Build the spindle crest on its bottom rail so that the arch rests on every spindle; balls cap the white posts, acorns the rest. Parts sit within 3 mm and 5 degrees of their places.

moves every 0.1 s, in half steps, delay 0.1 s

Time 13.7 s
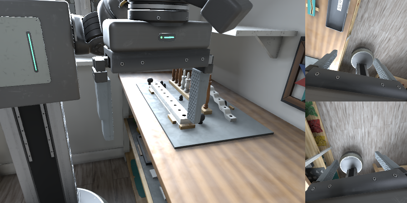C524 R395539243500600500409500459110e348459279 L504533310500600500409500459110e522455373

L500500502 B500500581
R502500502 B500500582
B500500583
B500500586
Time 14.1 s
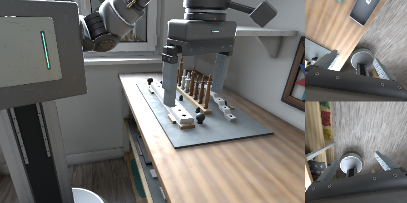C524 R432539249500600500421500439110e378459272 L522533338500600500421500439110e525455405

B500500588
B500500588
B500500588
B500500587
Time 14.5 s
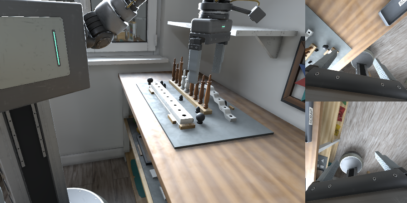C524 R474539266500600500442500419110e412459273 L534533378500600500442500419110e519455438

B500500585
L498498500 B500500585
B500500582
B500500578
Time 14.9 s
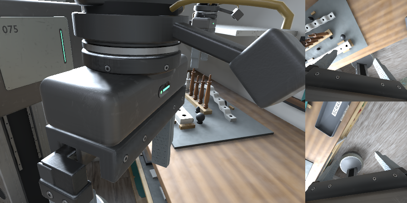C524 R504539290500600500463500407110e442459281 L535533413500600500463500407110e506455468

B500500576
B500500572
B500500567
R498500498 B500500562
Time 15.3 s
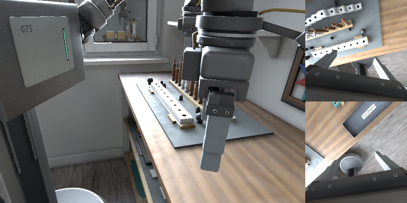C524 R523539313500600500481500402110e466459295 L530533440500600500481500402110e489455491

B500500556
B500500552
B500500545
L500500498 B500500538
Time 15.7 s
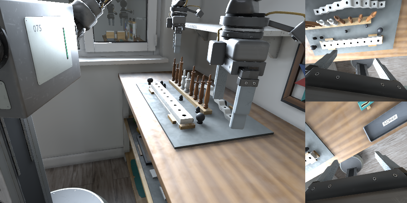C524 R535539335500600500497500400110e481459307 L522533461500600500497500400110e474455504

B500500532
B500500526
R498500498 B500500518
L500500498 B500500511
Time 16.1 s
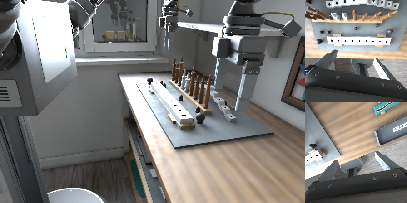C524 R540539348500600500506500400110e488459314 L516533472500600500506500400110e466455510

R498500496 L500500496
hold
L500498498
hold
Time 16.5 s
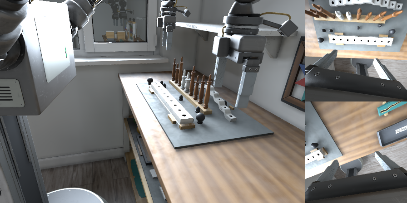C524 R541539349500600500507500400110e489459314 L515533474500600500507500400110e465455510

hold
L501502506500500498460
L511510529501496494460
L521520557501494488460
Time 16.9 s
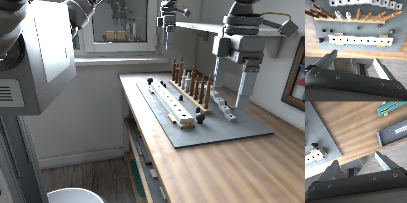C524 R541539349500600500507500400110e489459314 L516534476502600500508500400108e465456512

L531528580502492484460
L533532591502490482460
L533530591502490480460e475528553
L534528589504490480466e474526549
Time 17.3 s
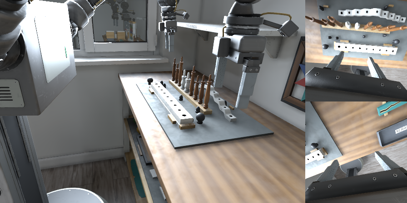C524 R541539349500600500507500400110e489459314 L522539491512599502514500401057e461462523

L536528587505488478500e476530547
L540528587503488478500e480534546
L551526581502490480500e491542539
L558524567502492482500e507546527
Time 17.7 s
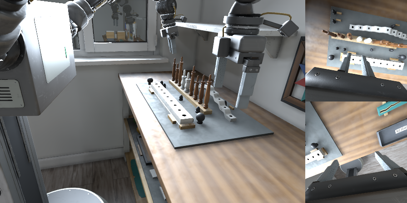C524 R540539349500600500507500400110e489459314 L531546511527596506522500403031e457469532

L554528541504494486500e517540512
L544536517503496492500e524538503
L532542504e524540501
L520542502
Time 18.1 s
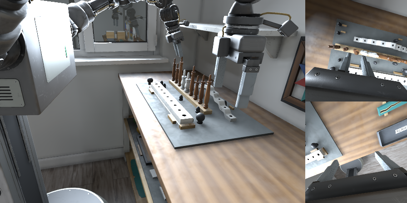C524 R541539349500600500507500400110e489459314 L540552517533594508525500403031e462478534

L510528503
L504510500
hold
hold
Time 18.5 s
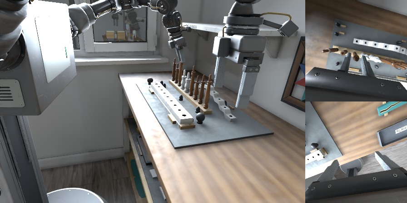C524 R541539349500600500507500400110e489459314 L542557518533594509525500403031e463480534

hold
hold
L500500500500500500470
hold
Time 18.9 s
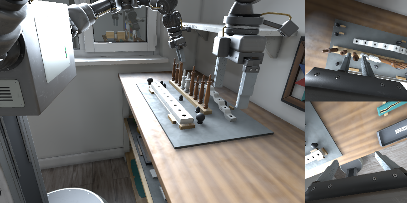C524 R541539349500600500507500400110e489459314 L542557518533594509525500403029e463480534

hold
hold
hold
hold
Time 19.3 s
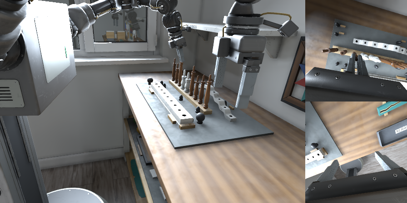C524 R541539349500600500507500400110e489459314 L542557518533594509525500403008e463480534

L500486500
L500460500
L486438496500502498500
L465430490500508500500
L447444469500516500500
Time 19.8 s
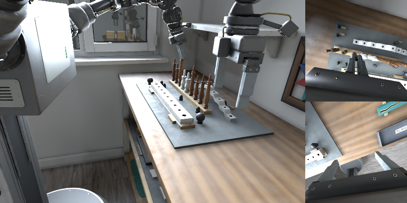C524 R541539349500600500507500400110e489459314 L539546517534594508523500403008e459475534

L441470437500524500500
L448494409500530500500e486484500
L459500392500532502500e504480484
L467500385500530502500e517480474
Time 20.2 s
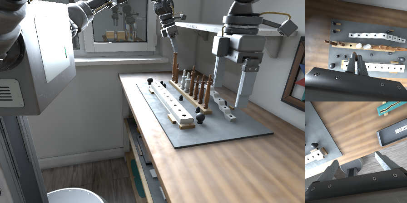C524 R541539349500600500507500400110e489459314 L529542500535594502504500400008e456472535

L470498382498530502500e526480467
L470500384498530502500e529482463
L469498386500530500500e531482457
L474508400500526500500e531488459
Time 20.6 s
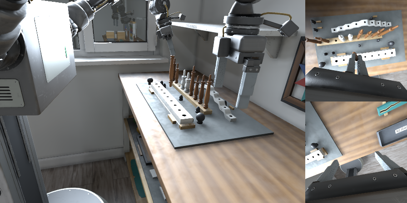C524 R541539349500600500507500400110e489459314 L523542476534594495483500401008e462467527

L481522423498518500500e528498469
L489526454498512502500
L494516481
hold
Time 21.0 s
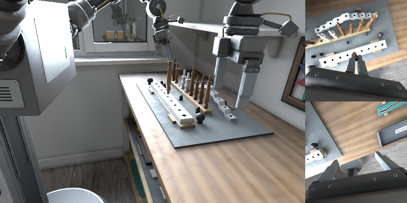C524 R541539349500600500507500400110e489459314 L520546465533594491474500404008e466467522

hold
hold
hold
L502514500
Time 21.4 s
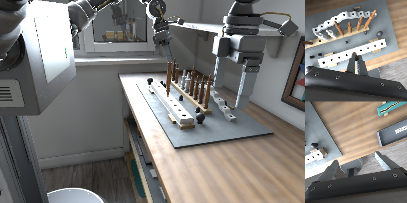C524 R541539349500600500507500400110e489459314 L520546465533594491474500404008e466468523

L504526500
L502536500
L500534500
L500522500
